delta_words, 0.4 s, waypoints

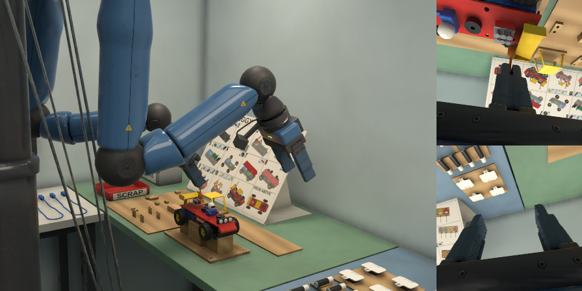R 184 336 1232, 45 87 22, -45 0 89, 68. L -43 445 1494, 47 82 33, -56 0 83, 2. Base. Camera 595, 1 23 97, 100 -2 0

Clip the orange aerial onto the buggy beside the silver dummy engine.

R right 0 L right 1 down 6 away 1 tipaway 0 close 2
